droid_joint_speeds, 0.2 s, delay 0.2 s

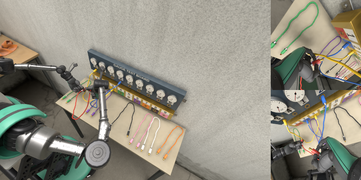R joints 61 75 -56 120 103 -71 98, 399 -161 265, -24 85 -46, 51 -30 -81, 2, tips 19 35 105, 18 60 107, 6 45 62, -10 43 56, -22 42 50. L joints 60 39 -77 95 91 -51 125, 456 -38 120, -8 -97 -22, -14 -21 97, 3, tips 18 -35 106, 20 -60 107, 6 -46 62, -10 -43 56, -22 -42 51. Torso joints 319. Base. Camera 48 -645 967, 58 26 -77, 50 -86 8

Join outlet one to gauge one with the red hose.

[-0.01, 0.02, 0.00, 0.01, 0.01, 0.02, -0.01, 1.00, 0.000, 0.000, 0.000, 0.000, 0.000, 0.000, 0.000, 0.000, 0.000, 0.000, 0.000, 0.000, 0.000, 0.000, 0.000, -0.20, -0.17, 0.05, -0.23, -0.33, 0.52, 0.61, 1.00, 0.003, -0.020, -0.017, 0.006, 0.021, -0.020, 0.000, 0.000, 0.000, 0.000, 0.000, 0.000, 0.000, 0.000, 0.000, 0.000, 0.000, 0.000, 0.00]
